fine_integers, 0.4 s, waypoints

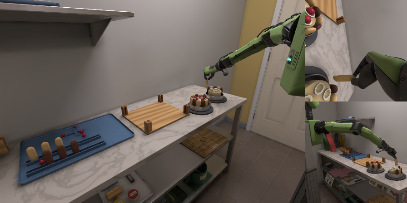R 418 -731 993, 15 -61 -78, 99 13 9, 0, tips 15 35 124, 17 55 126, 7 45 63, -10 43 56. Base. Camera 290 560 1323, 40 -83 -39, -91 -42 -3
41817,-73138,99286,17049,18798,-4970,0,1481,3510,12424,1681,5485,12593,659,4473,6269,-1013,4265,5585,0,0,0

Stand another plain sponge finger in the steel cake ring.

41893,-73285,95998,17061,18803,-4972,0,1681,4410,12124,1785,4540,12247,657,4478,6266,-1011,4268,5578,-6,0,-3
